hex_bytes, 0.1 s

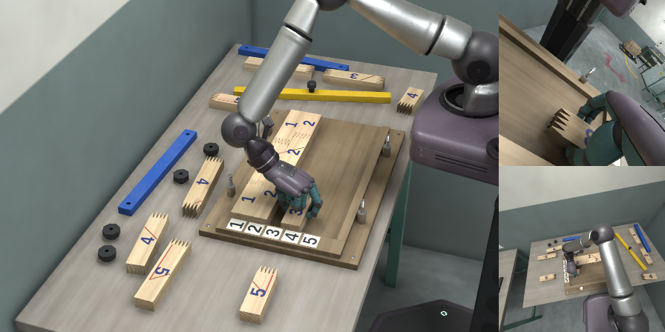R 88 1116 1372, 9 100 -4, 94 -9 -33, 40, tips 17 17 125, 24 72 125, 6 72 125, -10 42 56, -22 42 51. Base. Camera 1148, -1 59 81, 100 2 0

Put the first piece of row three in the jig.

8088027F980080080074A8027B87FA7FD8518018018518018018038147FE7F381A800800800
